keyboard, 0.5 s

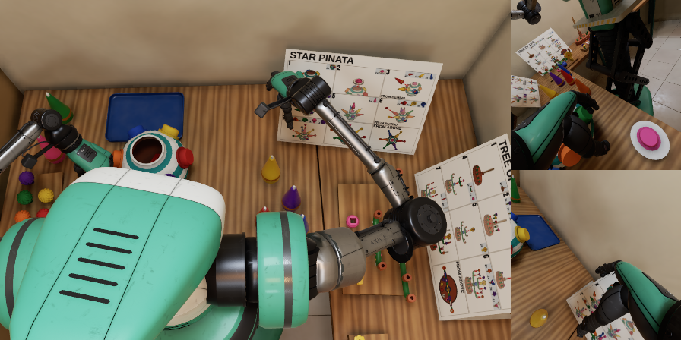R 58 1010 594, 1 100 0, -36 0 93, 96, tips 15 -12 123, 23 106 124, 6 106 125, -10 40 66, -21 39 60. L -412 1135 432, -10 98 -17, -92 -3 40, 62, tips 14 -8 124, 24 -86 125, 6 -86 125, -10 -40 66, -21 -39 59. Base. Camera 1312, 0 92 38, 100 0 0

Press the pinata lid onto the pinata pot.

L> a55 f65 s44 k5 e8 j1
